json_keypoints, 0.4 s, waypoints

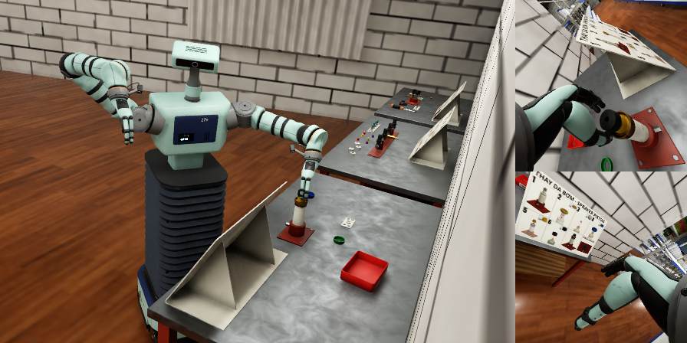R 421 -336 352, 0 0 -100, 100 0 0, 81, tips 13 -10 103, 18 89 104, 3 90 105. L 628 227 177, 1 0 -100, -83 56 0, 41, tips 3 -14 103, 18 -68 105, 4 -68 105. Base. Camera 1768 -573 850, -81 43 -40, 43 90 10
{"right": {"points": [421.0, -336.1, 472.5, 370.4, -336.0, 352.6, 471.0, -336.0, 352.4], "thumb": [12.6, -10.3, 103.3], "index": [17.8, 89.0, 104.3], "middle": [3.4, 89.6, 105.3]}, "left": {"points": [627.4, 226.9, 296.9, 603.0, 244.1, 176.8, 653.4, 210.2, 177.0], "thumb": [2.9, -14.5, 102.8], "index": [17.5, -67.8, 105.1], "middle": [3.7, -67.9, 105.3]}, "base": [0.0, 0.0, 0.000]}

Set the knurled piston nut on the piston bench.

{"right": {"points": [420.7, -337.9, 472.0, 370.1, -337.6, 352.2, 470.7, -337.6, 351.9]}, "left": {"points": [618.6, 226.0, 296.4, 592.0, 244.4, 176.3, 646.0, 208.0, 176.5], "thumb": [12.2, -10.3, 104.5], "index": [17.7, -68.1, 105.1], "middle": [3.7, -68.3, 105.3]}, "base": [-0.3, -0.1, 0.000]}
